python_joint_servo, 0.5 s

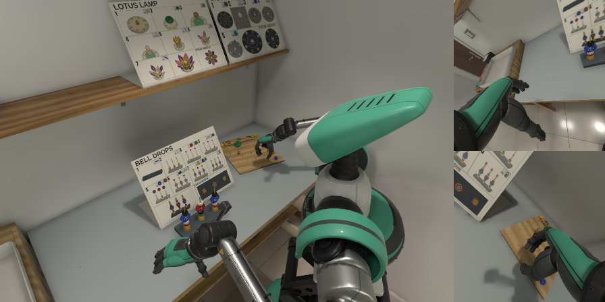R joints 82 122 -87 137 60 -48 49, 348 -448 108, 1 -1 -100, 94 -34 1, 33, tips 15 23 124, 24 71 125, 6 71 125, -10 40 66, -22 39 60. L joints 51 98 -26 136 81 -70 45, 415 299 231, -1 0 -100, -100 0 1, 96, tips 15 12 123, 21 -106 124, 4 -106 125, -13 -107 122, -28 -104 102. Torso joints 224. Base. Camera 180 654 883, 26 -78 -56, -95 -31 0
right.servo_j([1.436, 2.135, -1.512, 2.400, 1.039, -0.839, 0.860])
right.gripper.move(0.033)
right.move_thumb(0.015, 0.023, 0.124)
right.move_index(0.024, 0.071, 0.125)
right.move_middle(0.006, 0.071, 0.125)
right.move_ring(-0.010, 0.040, 0.066)
right.move_little(-0.022, 0.039, 0.060)
left.servo_j([0.883, 1.709, -0.452, 2.376, 1.407, -1.229, 0.793])
left.gripper.move(0.096)
left.move_thumb(0.015, 0.012, 0.123)
left.move_index(0.021, -0.106, 0.124)
left.move_middle(0.004, -0.106, 0.125)
left.move_ring(-0.013, -0.107, 0.122)
left.move_little(-0.028, -0.104, 0.102)
torso.move(0.224)
base.move(0.000, 0.000, 0.000)

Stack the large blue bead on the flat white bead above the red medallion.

right.servo_j([1.406, 2.260, -1.618, 2.160, 1.272, -0.602, 0.476])
right.move_index(0.023, 0.071, 0.125)
right.move_ring(-0.010, 0.041, 0.065)
right.move_little(-0.021, 0.039, 0.060)
left.servo_j([0.887, 1.707, -0.447, 2.375, 1.410, -1.234, 0.792])
torso.move(0.223)
